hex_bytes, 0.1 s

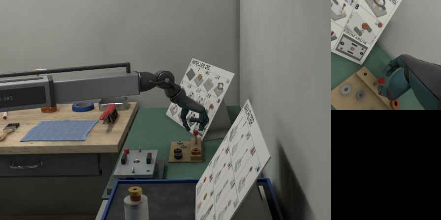R 87 581 1734, 1 100 0, 99 -1 11, 33, tips 15 23 122, 24 72 123, 7 71 122, -8 32 78, -18 32 70. Base. Camera 1573, -1 28 96, 100 4 0

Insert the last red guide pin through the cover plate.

7F7806849800800800A36800800800800800800800800800800800800800800800800800800
